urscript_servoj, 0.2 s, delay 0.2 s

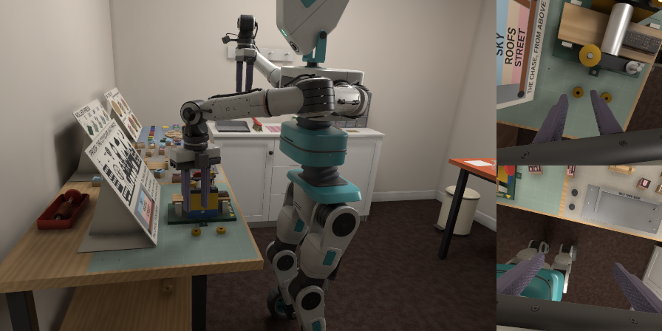R joints 138 56 -90 125 -44 106 -105, 262 -216 1196, 0 0 -100, 0 -100 0, 128. L joints 99 43 -109 83 98 -78 -33, 529 276 929, 0 0 -100, -95 -32 0, 42. Torso joints 396. Base. Camera 655 1122 1327, -29 -91 -31, -96 29 5
servoj([2.4059, 0.9859, -1.5678, 2.1826, -0.7693, 1.8448, -1.8246]) # right
rq_move(0) # right
servoj([1.7236, 0.7579, -1.9079, 1.4550, 1.7108, -1.3604, -0.5823]) # left
rq_move(171) # left
set_torso([0.396])
set_base([0.000, 0.000, 0.0000])

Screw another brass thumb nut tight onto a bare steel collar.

servoj([2.4074, 0.9854, -1.5670, 2.1808, -0.7679, 1.8467, -1.8250]) # right
servoj([1.6739, 0.7687, -1.9399, 1.4307, 1.6914, -1.2899, -0.0667]) # left
set_base([0.000, 0.000, 0.0003])
